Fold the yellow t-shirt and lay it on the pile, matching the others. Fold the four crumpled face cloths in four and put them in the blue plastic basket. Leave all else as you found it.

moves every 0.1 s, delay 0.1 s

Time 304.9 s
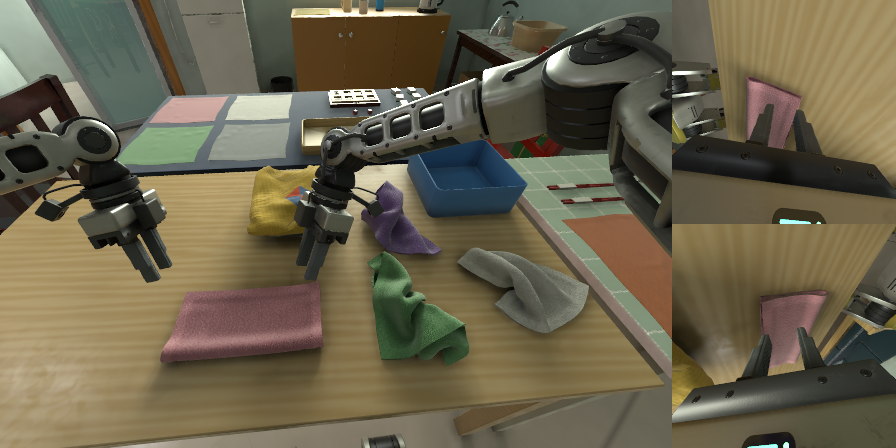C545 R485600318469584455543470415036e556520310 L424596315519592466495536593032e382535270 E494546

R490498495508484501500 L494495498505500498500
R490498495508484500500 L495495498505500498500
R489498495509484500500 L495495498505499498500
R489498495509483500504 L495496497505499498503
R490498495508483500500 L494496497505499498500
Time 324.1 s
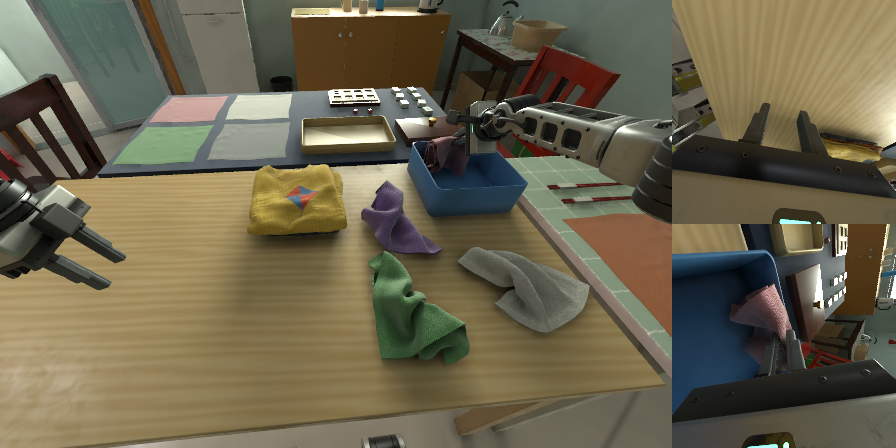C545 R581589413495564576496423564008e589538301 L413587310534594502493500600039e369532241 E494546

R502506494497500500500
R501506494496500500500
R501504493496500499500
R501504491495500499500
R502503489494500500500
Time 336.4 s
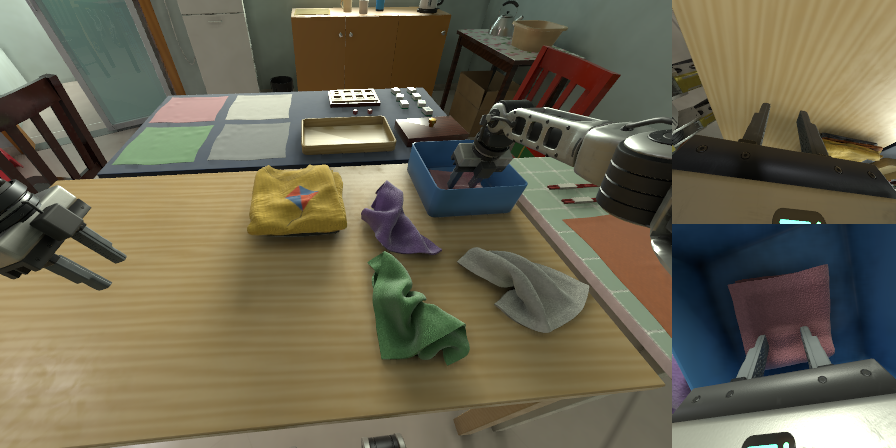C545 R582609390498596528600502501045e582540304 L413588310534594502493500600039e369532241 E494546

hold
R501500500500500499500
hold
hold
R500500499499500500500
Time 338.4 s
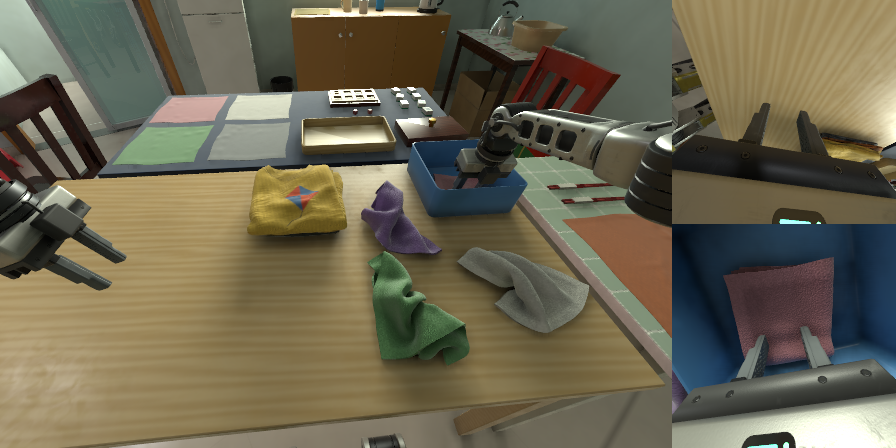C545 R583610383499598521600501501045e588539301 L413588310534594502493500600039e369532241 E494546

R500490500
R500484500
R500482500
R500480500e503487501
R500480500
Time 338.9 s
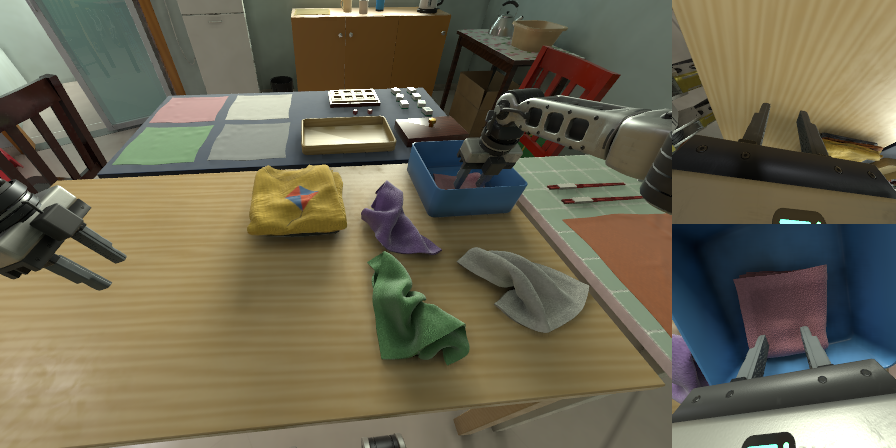C545 R583603383499598521600501501045e589536301 L413587310534594502493500600039e369532241 E494546

R499480499
R497481498499499500497
R496480497498499500500
R493480496498499499500
R492480494497498499500
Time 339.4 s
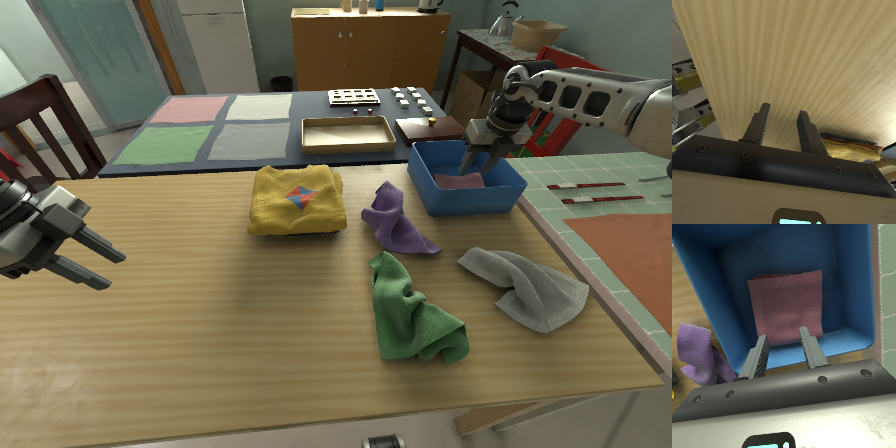C545 R581592382499598519600501502042e591529300 L413587310534594502493500600039e369532241 E494546

R491481493497498499500
R489483493497498500500
R489485492497497500496
R487486490497497499500
R486487487496496499500
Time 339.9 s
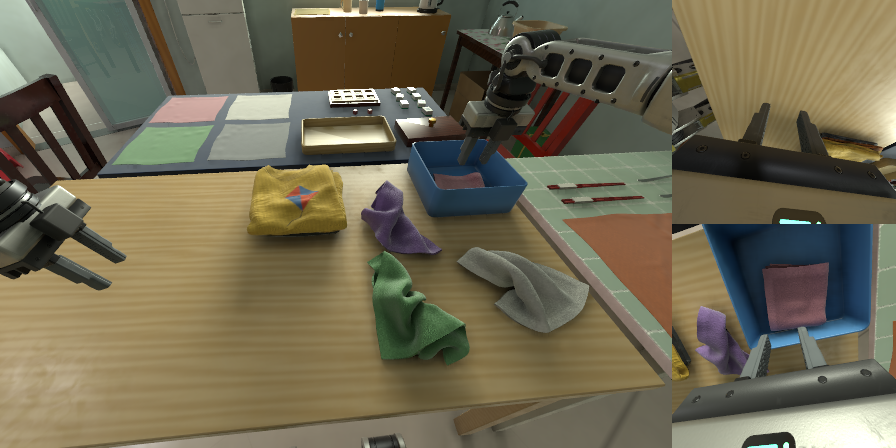C545 R576582378499599514600500507038e591524300 L413587310534594502493500600039e369532241 E494546

R483488483496495499500
R481488480496495500500
R480488479495495500500
R479490478495495499497
R479491479495494499500
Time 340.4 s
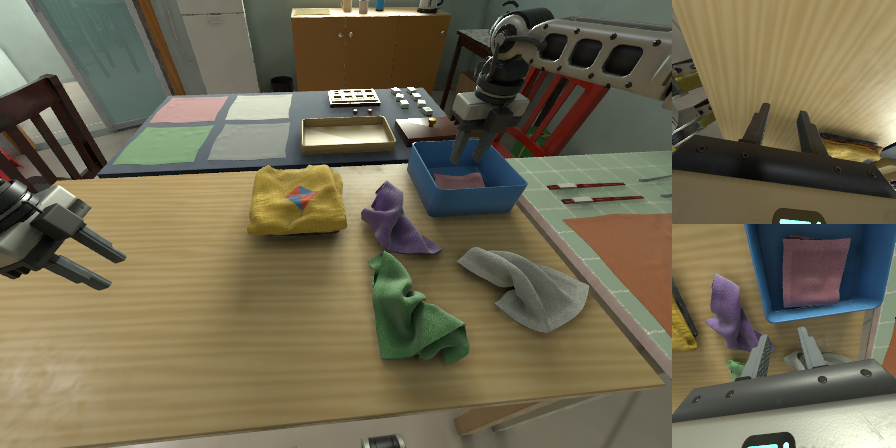C545 R566576368500600506599500516038e593520298 L413587310534594502493500600039e369532241 E494546

R482493480496495500500
R485494484497496500500
R489496488497497500500
R494498494
hold
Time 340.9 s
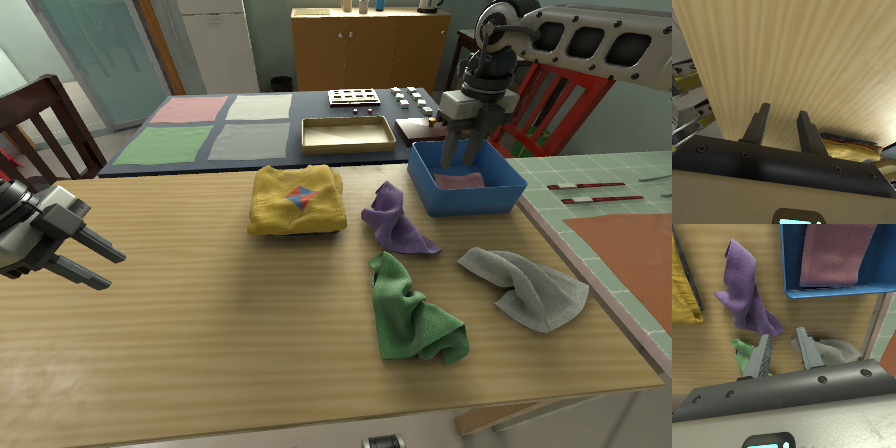C545 R557572360500600500597500523035e594517297 L413587310534594502493500600039e369532241 E494546

hold
R500506497500503500500
R499512493500507501500
R499517490500510501500e509503494
R499520488500511501500e510503493
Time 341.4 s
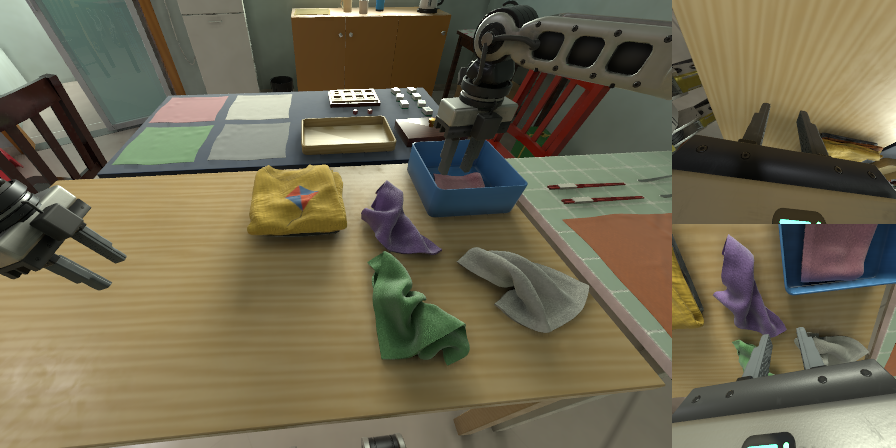C545 R557576357499600500599501516035e595518297 L413587310534594502493500600039e369532241 E494546

R498522486500513502500
R499525485500514502500
R499526485500515501500
R498527485500515501500
R498526485500514502500
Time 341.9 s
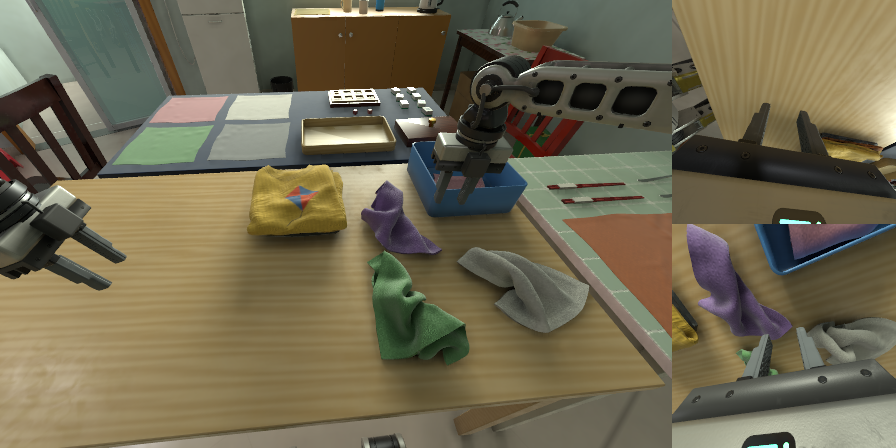C545 R556589350497600501600503491035e601522293 L413587310534594502493500600039e369532241 E494546

R498526486500513502500
R499525488500512501500
R499524490500510501500
R499521493500506501500
R499518496500504501500
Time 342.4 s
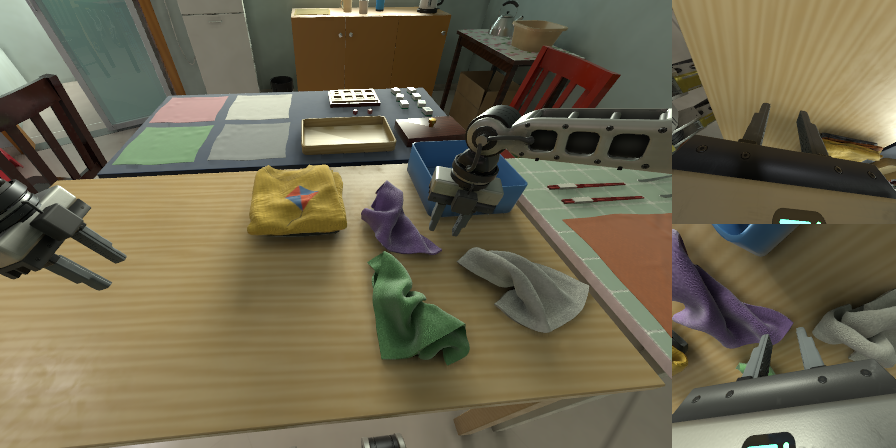C545 R555603343495600502595506469035e604527290 L413587310534594502493500600039e369532241 E494546

R500516498
R500514499
R500514500
R500513500
R500512500
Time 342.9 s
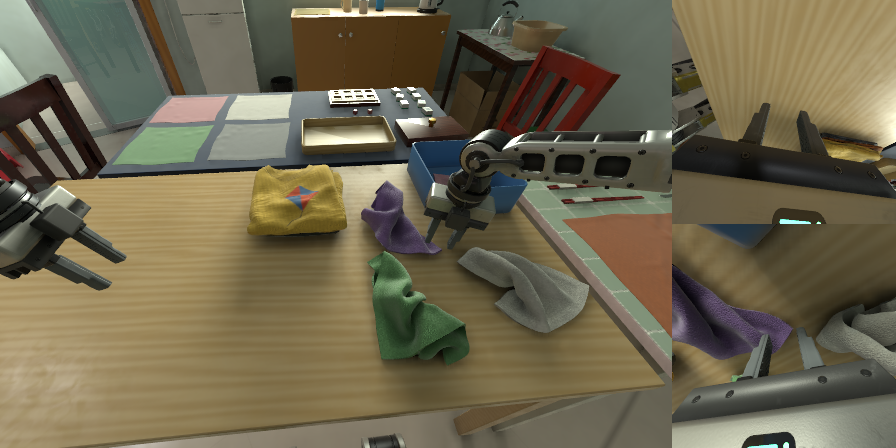C545 R555611342494600502594506467035e604531291 L413587310534594502493500600039e369532241 E494546

R500512500
R500510500
R500509500
R500507500e497498503
R500504500e498498502 Le500498500
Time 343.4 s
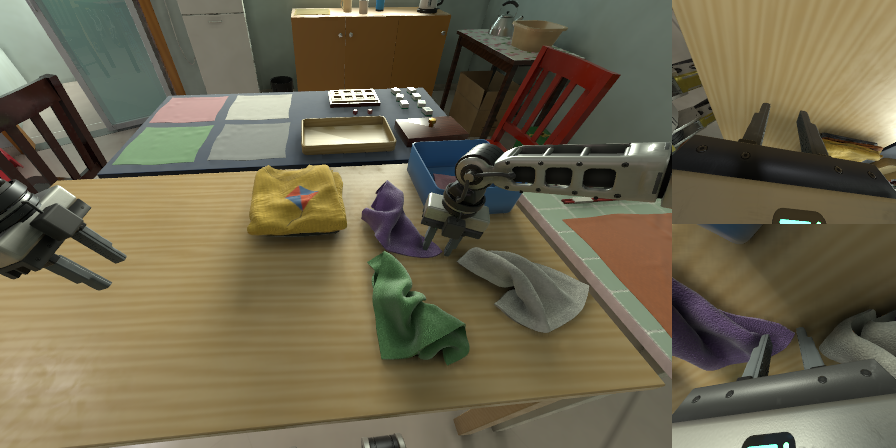C545 R555617342494600502594506467036e603533292 L413587310534594502493500600039e369532241 E494546

R500503500
hold
hold
hold
R499502500500500499494
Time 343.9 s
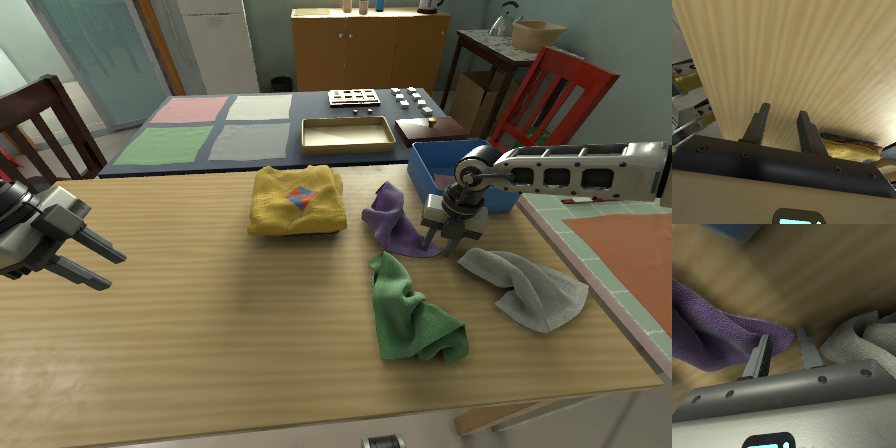C545 R555617343494600502594507467035e602533292 L413588310534594502493500600039e369532242 E494546

R498502501500500499490
R498503500499500499493
R497503500499500500490
R497503500
R497503500500500500495
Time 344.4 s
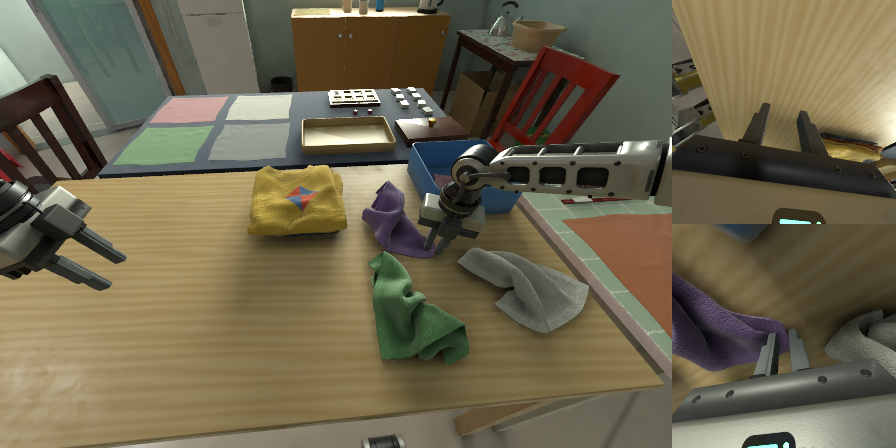C545 R554617343494600502594507467015e601533293 L413588310534594502493500600039e369532242 E494546

R496503501
R496503501499500499494
R496503501499500499494
R497504500
hold
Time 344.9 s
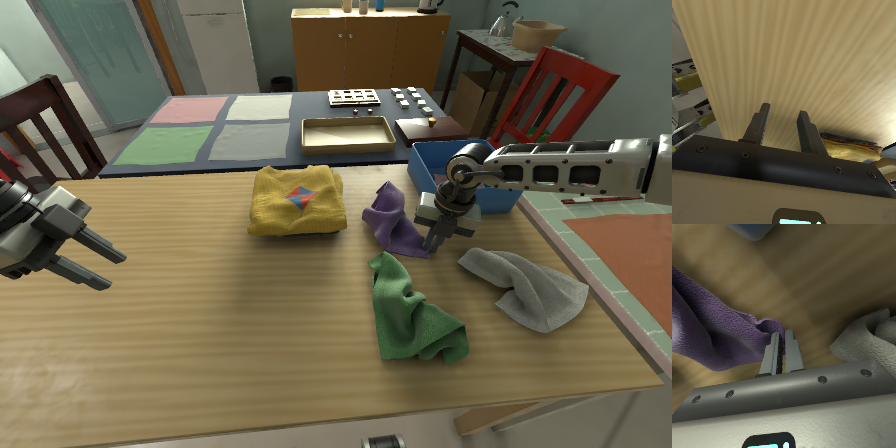C545 R552617344494600502594506467006e600533294 L413588310534594502493500600039e369532242 E494546

hold
R499503499
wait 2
R498498500
R498491501499501499500
R497482502499502499500
R497476503499502498500
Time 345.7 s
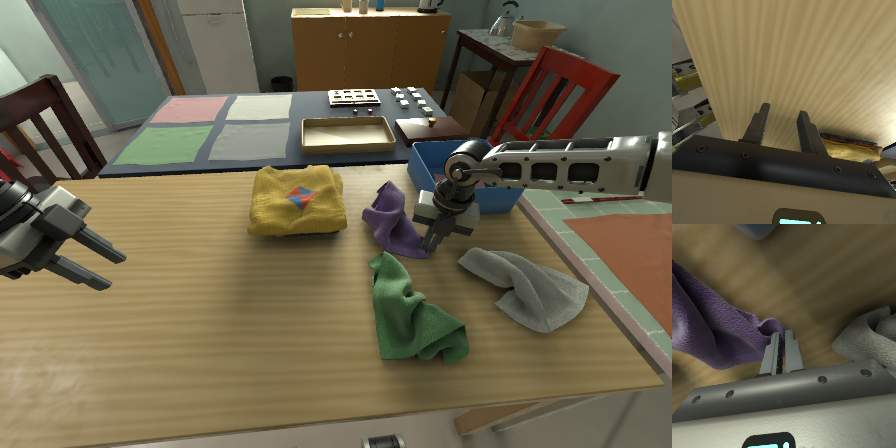C545 R551615344495600501594505467006e599533294 L413588310534594502493500600039e369532241 E494546

R496472503499502498500
R495469503499502498500
R495467503500503498500
R495467502500503498500
R495467502499503499500
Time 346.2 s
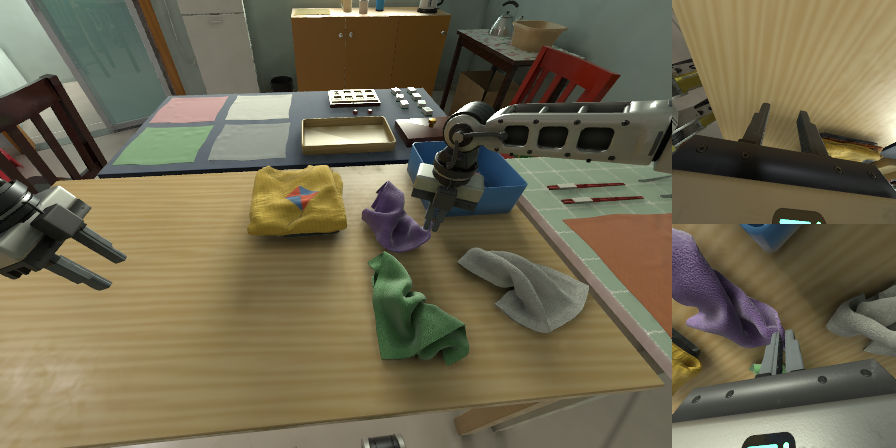C545 R549600346498600501593502462006e598526295 L413588310534594502493500600039e369532241 E494546

R495468502499503499500
R494468502500504499500e495483501
R494468501501504499500
R494467500501504500500
R493466500501504500500
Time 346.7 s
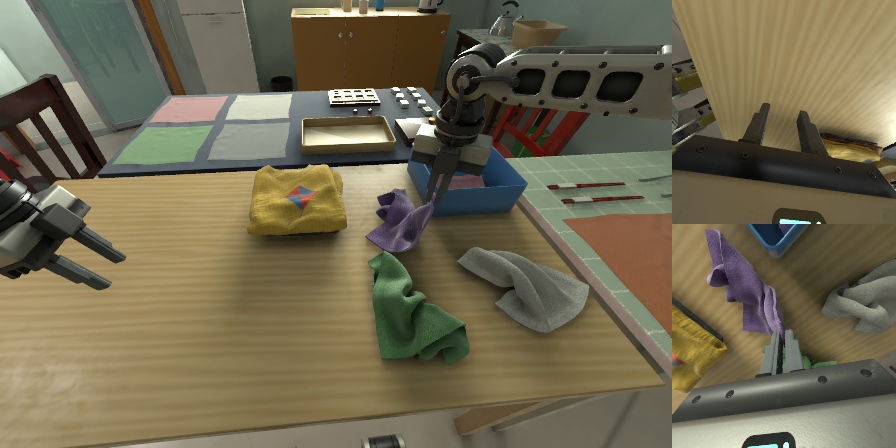C545 R546581347500600501590500457006e596518296 L413587310534594502493500600039e369532241 E494546

R492465501501505500500
R491463501501506500500
R491463501502506500500
R491464500502506501490
R491465500502506501500
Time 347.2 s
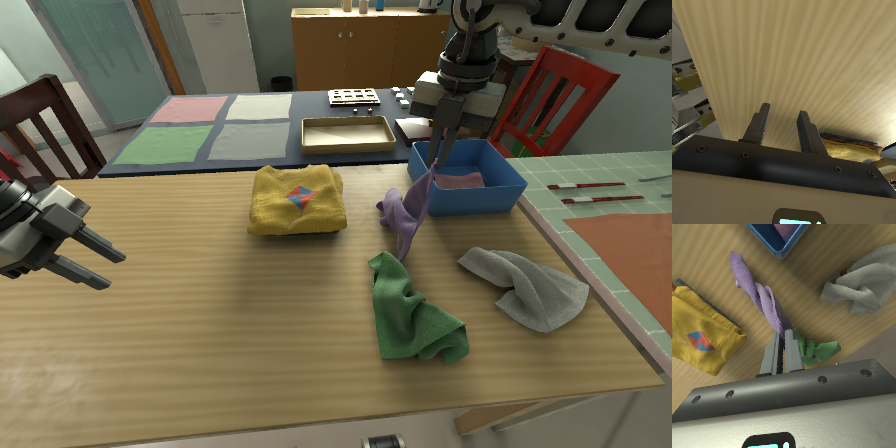C545 R541562347500600503586502448006e594510295 L413587310534594502493500600039e369532241 E494546

R490466500501506501500
R490468500501506500500 L502500500500500498500
R489470500501507500500 L504499500500500497500
R489473500501507501500e489484499 L505499500501500496500
R489476499501507501500 L507499500501500495500
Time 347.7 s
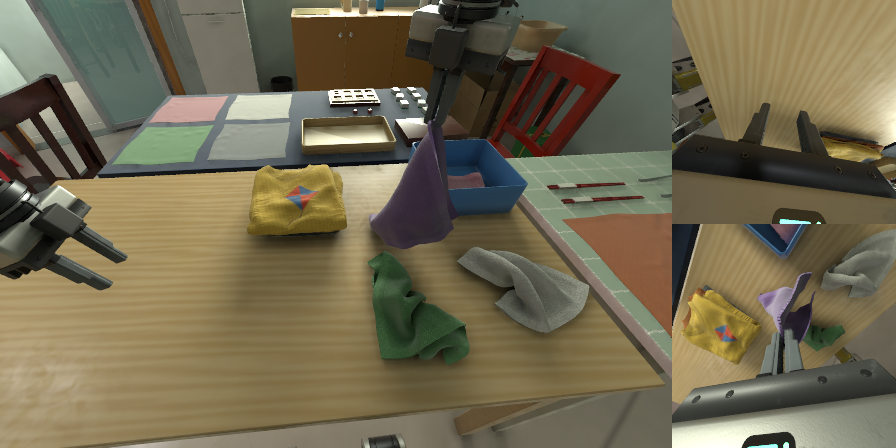C545 R536544347500600506579504439005e589502296 L413587310536593502493500600039e369532241 E494546

R488478497501508500500 L509499500500500494500
R487479496500509500500 L510498500500500493500
R486480494500509501500 L510498500501500492500
R485481491500510501500 L511498499501500491500
R484481489500511501500 L512498499501500491500
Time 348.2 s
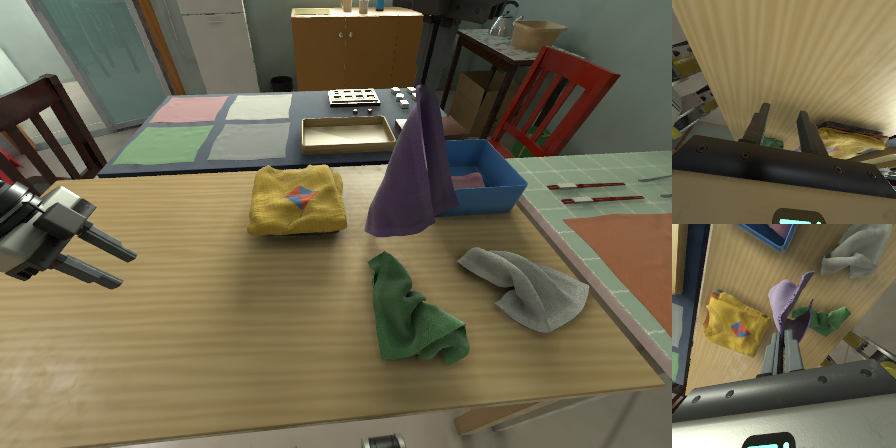C545 R529532345499600507569505428005e582495296 L418587310547588503494500600039e369532240 E494546

R483482488500510501500 L512497500501500491500
R484485487500510500500 L513497500501500490500
R484488487500510500500 L514498500501500489500
R484491487500509501500 L514498500501500489500
R485495488500508501500 L514497499501500489497
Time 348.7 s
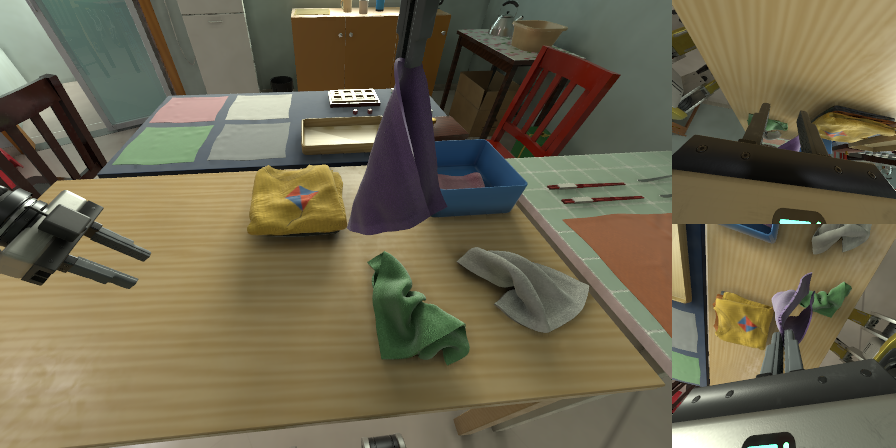C545 R520523339500600507554506416005e576489295 L425585310562578504494500600039e369533239 E494546

R485498489500508501500 L515497499501500489500
R485500490500507501500 L515498500501500489500
R485501490499507501500 L514498500501500489500
R484502489499507500500 L514497500501500489500
R484503489500506500500 L514497499500500489500
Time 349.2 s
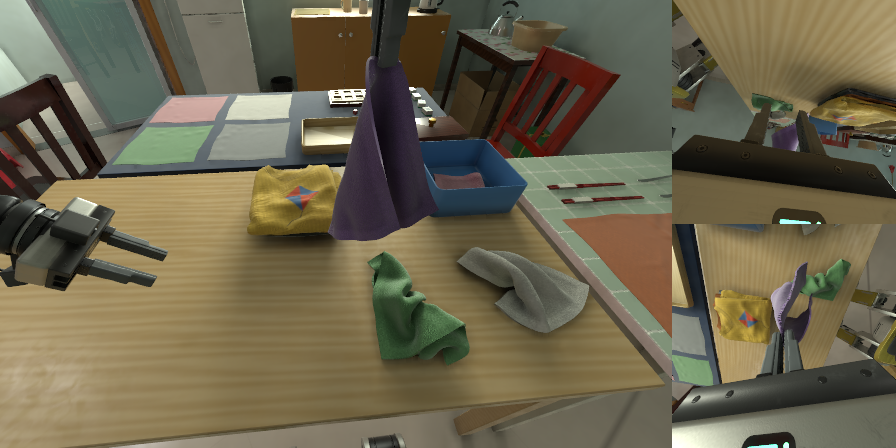C545 R512522333499600507542506409005e572487294 L433584309577564505494500600036e369535239 E494546

R484504489500506501500 L514498499500500490500
R484504489499507501500 L513498500501500490500
R484504489499507500500 L513497500501500490500
R484504489499506500500 L512498499501500491500
R486504490499505500500 L511498499501500492500
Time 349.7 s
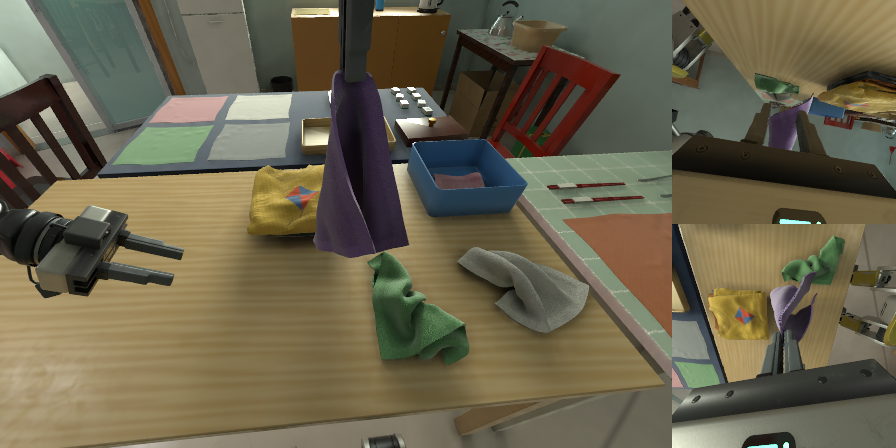C545 R503524327500600506530505405004e567485294 L441582309588547505494500600036e369537240 E494546

R487504491499504500500 L510498500501500493500
R488504492499504501500 L509498500500500493500
R489504493499504501500 L508499500500500494500
R491504494500503500500 L507499500500500495500
R493504495500503500500 L505499500500500496500e500498502
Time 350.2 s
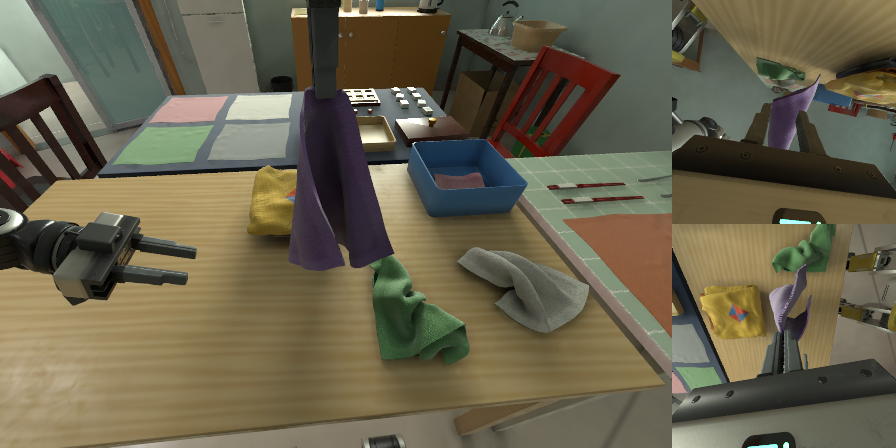C545 R496526322499600504523504403004e562484295 L446582309594535506494500600036e370540242 E494546

R495503496 L504500500501500497500
hold
hold
hold
hold
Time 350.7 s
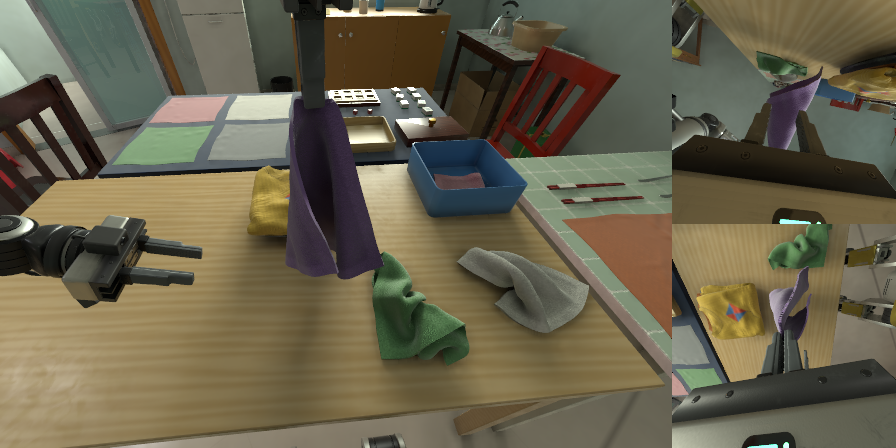C545 R493527320500600504520504402004e561484295 L448581309595531506494500600036e370540243 E494546

hold
hold
hold
hold
hold
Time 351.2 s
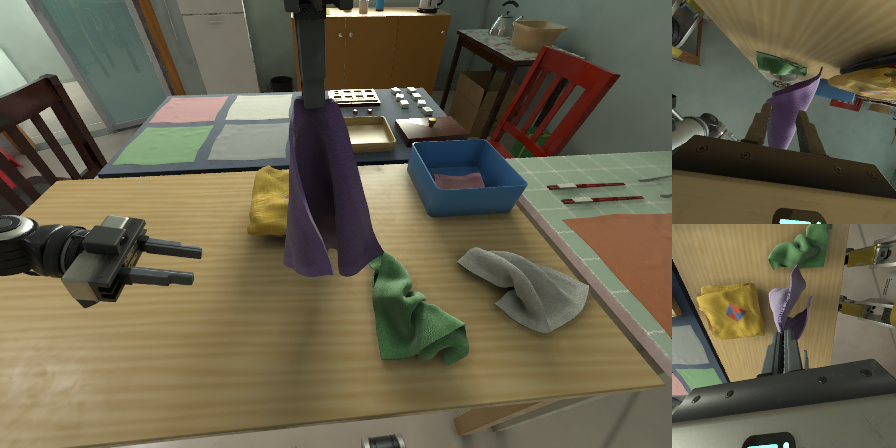C545 R493527320500600504520504402004e561484295 L448581309595531506494500600036e370540243 E494546

hold
hold
hold
hold
hold
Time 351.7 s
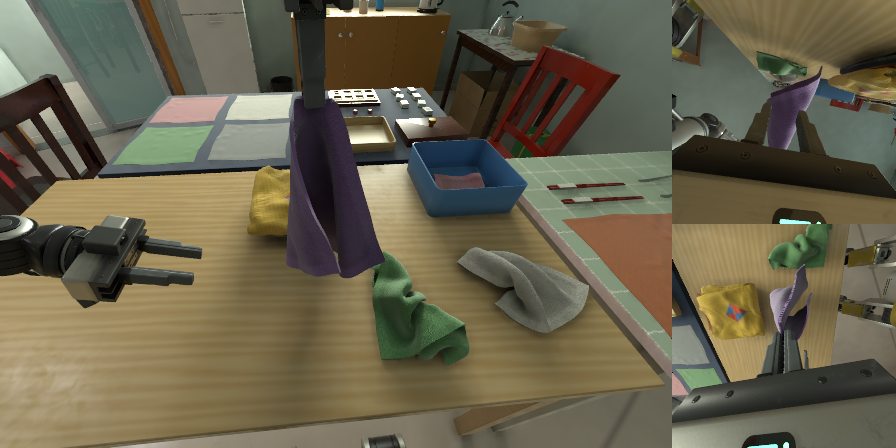C545 R493527320499600504520504402004e561484295 L448581309595531506494500600036e370540243 E494546

hold
hold
hold
hold
hold
